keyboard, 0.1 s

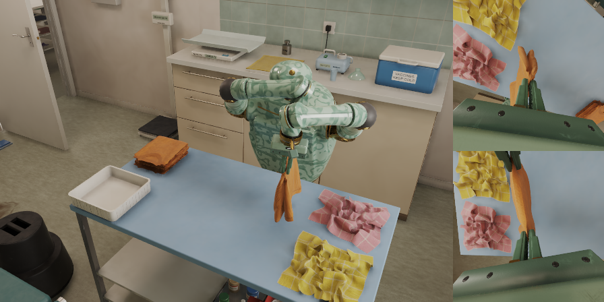R 221 732 1213, -11 96 -24, -97 -5 26, 5. L 184 739 1080, -3 99 12, -97 -6 25, 5. Base. Camera 1001, -1 52 85, 100 2 0

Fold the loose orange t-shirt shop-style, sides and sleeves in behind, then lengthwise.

R> d5 f8 w3 e3 l1 x5 L> a2 f8 w6 e3 l1 x5
